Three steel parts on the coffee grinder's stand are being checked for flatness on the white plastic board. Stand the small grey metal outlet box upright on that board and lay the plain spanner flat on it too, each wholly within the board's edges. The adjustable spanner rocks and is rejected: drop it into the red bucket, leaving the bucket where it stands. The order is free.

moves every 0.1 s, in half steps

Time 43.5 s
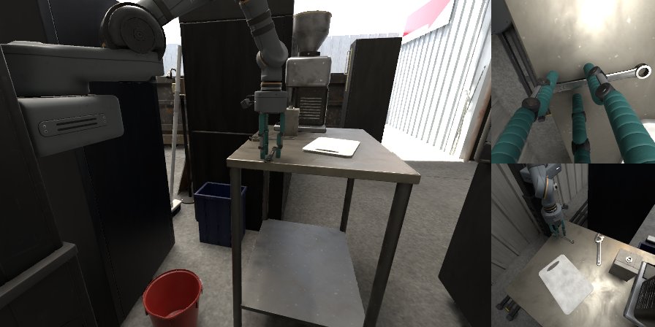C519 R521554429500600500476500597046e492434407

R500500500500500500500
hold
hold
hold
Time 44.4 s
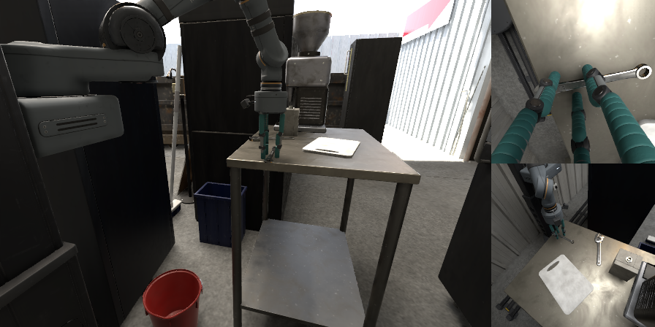C519 R521554429500600500475500597036e492434407

R502502499500500500460
hold
R500502500
hold
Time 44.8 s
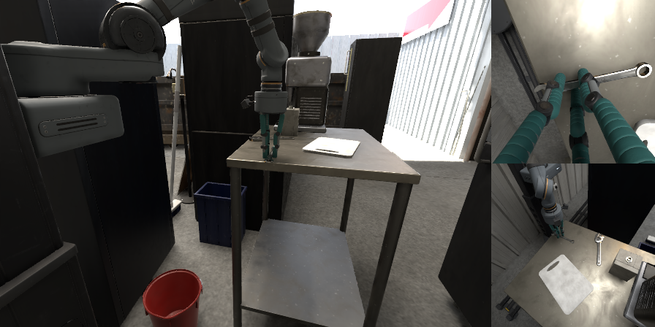C519 R521554429500600500475500597023e492434407

R500500500
R500488500
R499470498
R498444491
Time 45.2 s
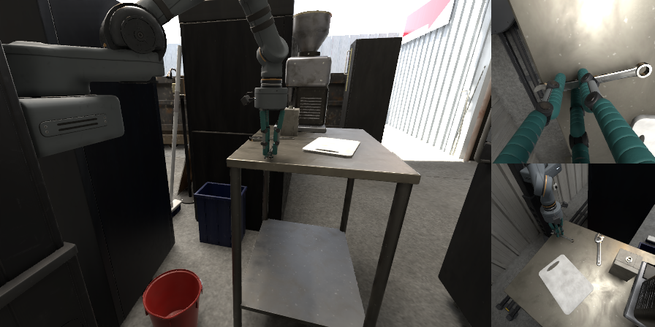C519 R521549429500600500475500597023e491432406

R495428484
R496436482
R496456485
R498480491
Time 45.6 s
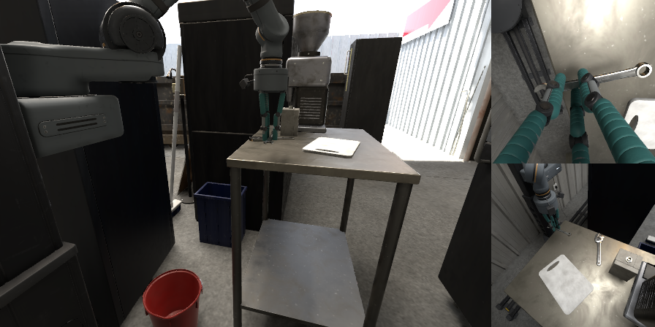C519 R520537426500600500475500597023e485424400

hold
hold
hold
B500499500
B500492500
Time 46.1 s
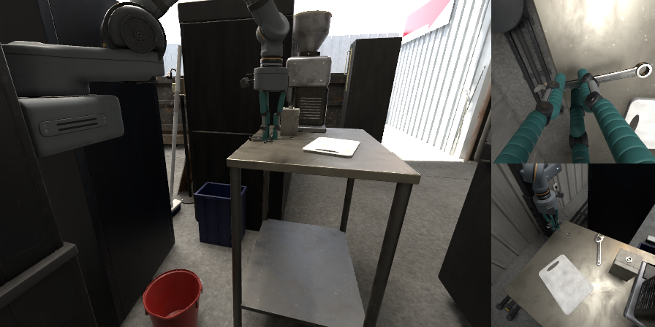C519 R520537425500600500475500597023e485424400

B500479500
B500463500
B500451500
B500444500
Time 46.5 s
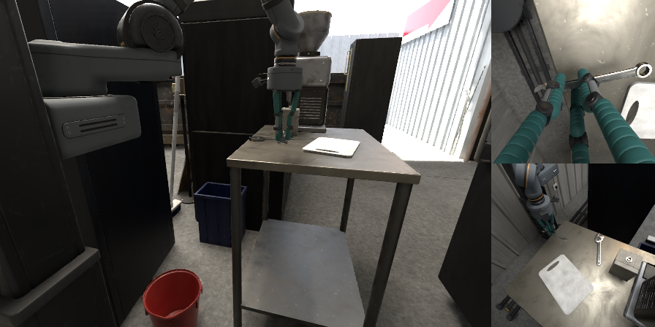C519 R534537422500600500475500597023e498424396

B500441500
B500443501
B500450501
B500461500
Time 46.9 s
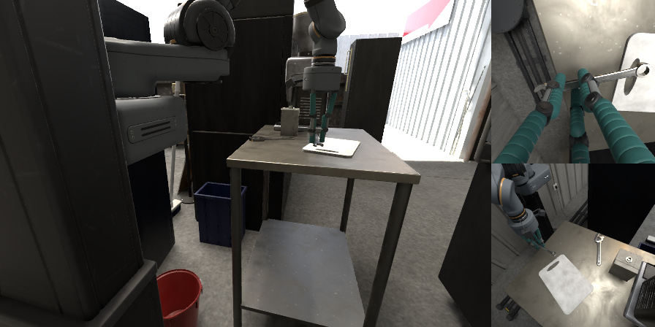C519 R558538416500600500475500597023e522424390

B500475500
B500490500
hold
hold
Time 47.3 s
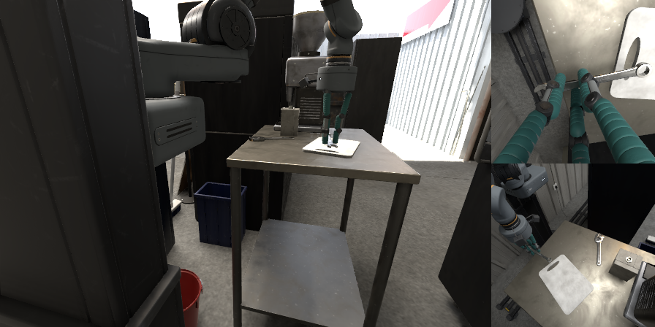C519 R564538414500600500475500597023e528424388

R502500522500504500500 B500499500
R510502548500510500500
R514502586500516500500
R515500616500518500500
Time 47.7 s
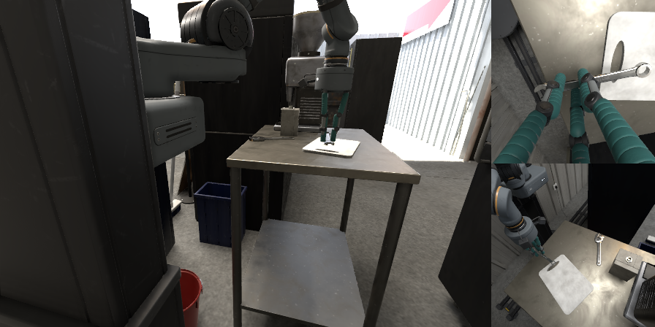C519 R566538424499600500482500598023e529428395

R514502631500520497500
R518508629502520496500
R518524616502520496500
R516536597503518498500
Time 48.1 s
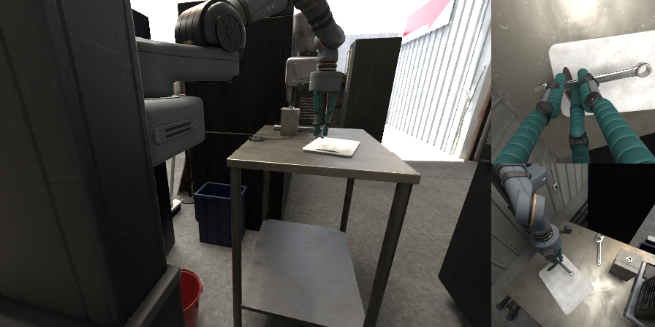C519 R568540451499600499497501600023e530444412

R512538567503512498500
R510528538503506498500
R507514515
hold
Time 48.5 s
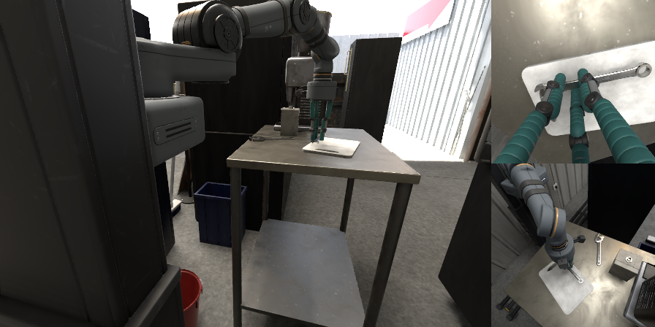C519 R570546461500600499503501600023e531456419

hold
hold
hold
R499506498
R495512497
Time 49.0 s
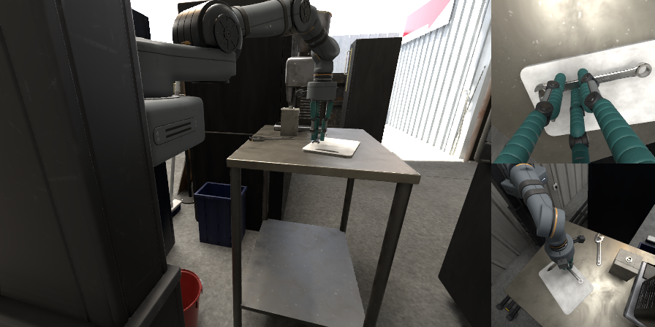C519 R570547461500600500503500600023e531456419

R495516497
R497516500
R500514500
R500508500
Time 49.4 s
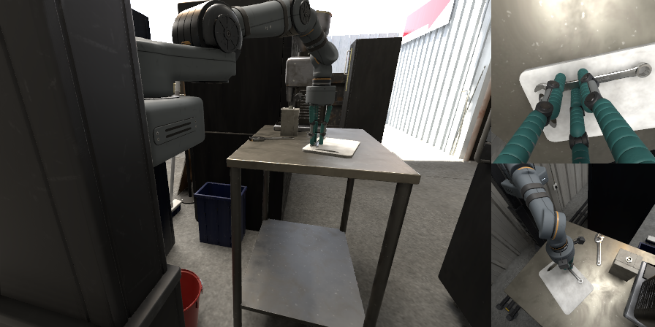C519 R569550460500600500503500600023e531457419

R500504500
R500502500500500500513
hold
hold
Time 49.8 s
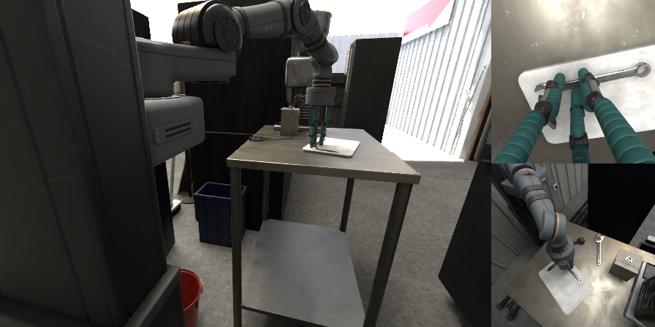C519 R569551460500600500503500600027e531457419

hold
hold
hold
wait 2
R499484498
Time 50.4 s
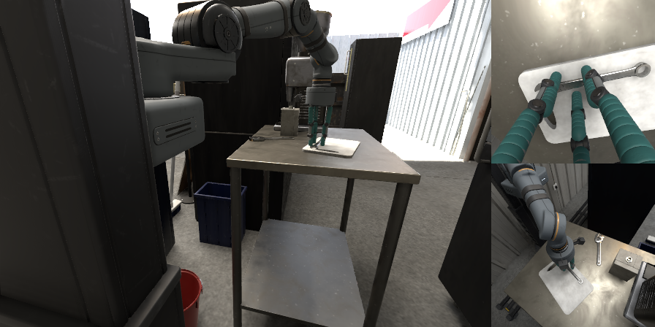C519 R569551460500600500503500600036e531457419

R499462496500502500508
R495436491503506500500
R491422489506512498513
R489434506516530498500
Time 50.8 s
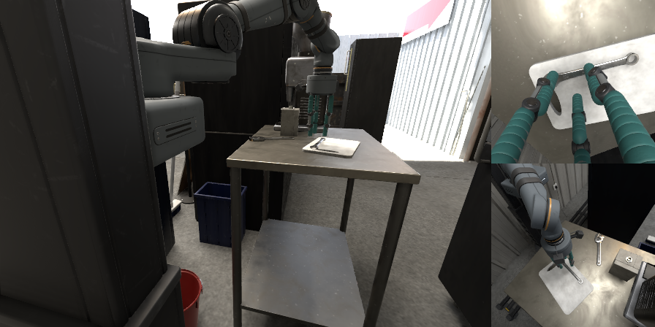C519 R568539459501600502507498600049e529447416

R485458530524548499511
R486468544530556502500
R484466551531558504517
R486462550532558505500
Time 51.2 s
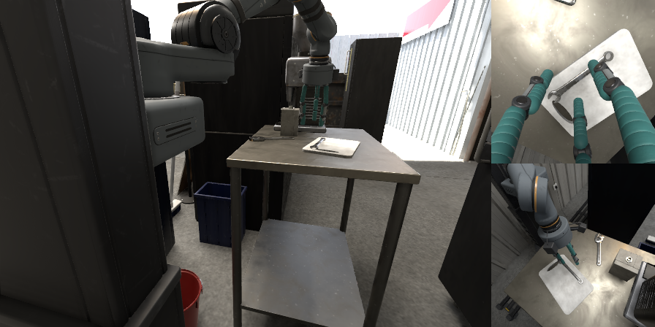C519 R565530467506598521545478587064e524435411

R482460552535556508516
R482458552534554511500
R484458554535552516515
R483458556536552517500e482476486
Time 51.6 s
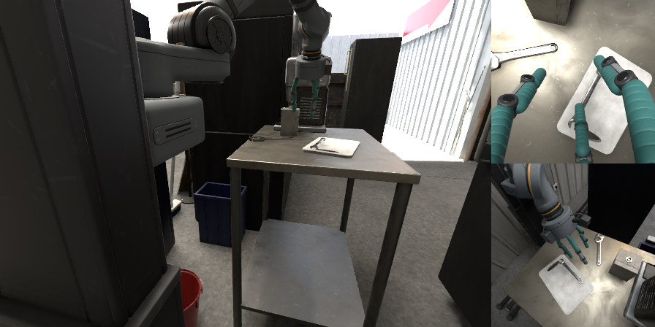C519 R562521478511590542577466554084e517428409

R483458556536550520517e483480488
R482458555537548524500
R483462556538546526514
R484466554535540526500
